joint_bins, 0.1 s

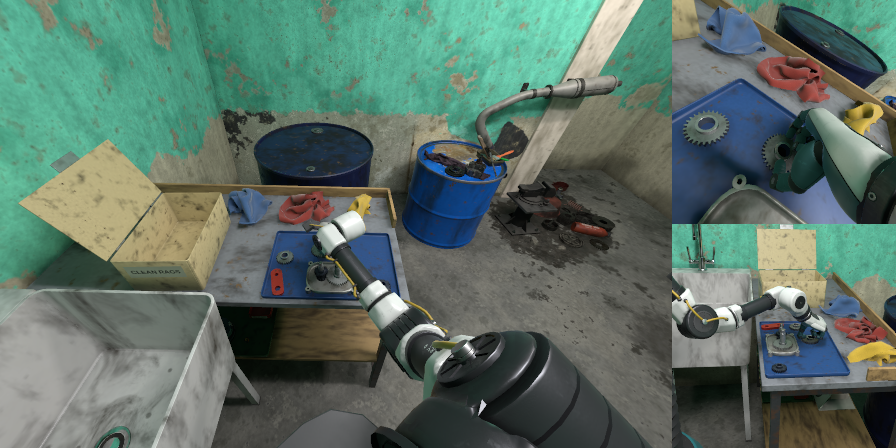R joints 21 23 78 18 -59 30, 566 -407 814, 12 23 -97, 88 -48 0, 22, tips 17 21 107, 17 73 108, 6 43 74, -10 40 66, -21 39 59. Torso joints 364. Base. Head -39 41. Camera 70 -58 1473, 57 -48 -67, -63 -78 2

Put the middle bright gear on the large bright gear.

128 128 127 128 129 128 59 128 128 128 128 128 128 128 128 128 128 128 128 128 128 128 128 128 128 128 128 128
